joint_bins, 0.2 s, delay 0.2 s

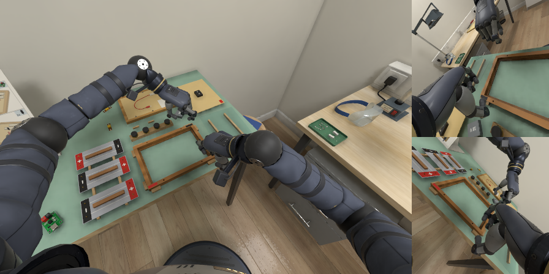R joints 36 24 -53 129 34 -82 23, 400 24 71, 8 9 -99, 63 77 12, 25, tips 16 19 106, 17 75 108, 6 44 75, -10 40 66, -21 39 59. L joints 66 36 -63 73 109 -79 -71, 561 142 72, -2 -12 -99, 17 98 -13, 26, tips 17 -19 106, 16 -75 107, 6 -43 74, -10 -40 66, -21 -39 60. Torso joints 654. Base. Camera 118 12 540, 62 6 -78, 10 -99 0

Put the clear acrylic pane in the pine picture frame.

128 128 128 129 127 127 129 68 128 128 128 128 128 128 128 128 128 128 128 128 128 128 128 128 129 128 131 128 128 129 69 128 128 128 128 128 128 128 128 128 128 128 128 128 128 128 128 162 127 111
